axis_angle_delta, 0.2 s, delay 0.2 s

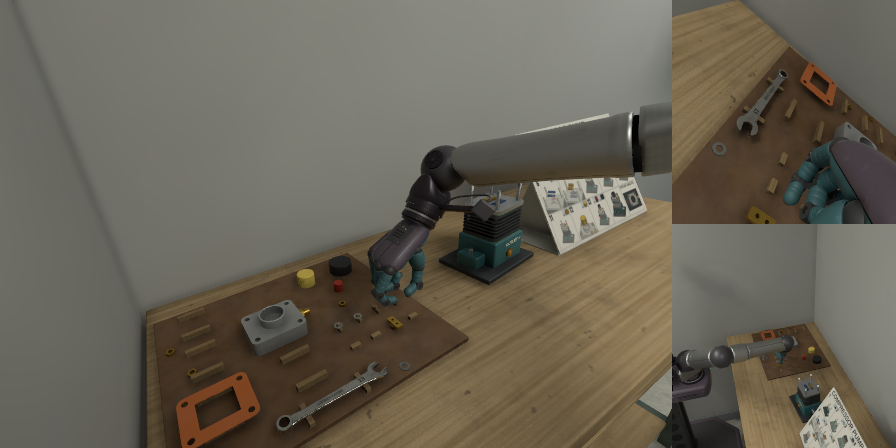R 546 -16 63, 0 0 -100, -3 100 0, 9, tips 18 29 107, 18 64 108, 6 43 74, -10 40 66, -21 39 60. Base. Camera 177 278 417, 82 -41 -40, -48 -87 -9

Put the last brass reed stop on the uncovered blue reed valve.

position: 0.3 1.2 -3.7; rotation: -0.05 -0.86 -0.51 0.1; thumb: 0.0 0.0 0.0; index: 0.0 0.0 0.0; middle: 0.0 0.1 -0.1; ring: 0.0 0.0 0.0; little: 0.1 -0.1 0.0
base: 0.0 0.0 0.0
